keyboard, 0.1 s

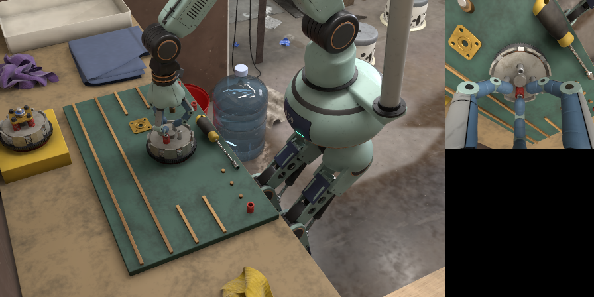R -141 836 1012, 0 100 0, 67 0 -74, 24, tips 0 -21 132, 18 9 132, -17 10 132. Base. Camera 940, 0 67 74, 100 0 0

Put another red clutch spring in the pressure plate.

> d6 w22 q2 middle 0 1 1
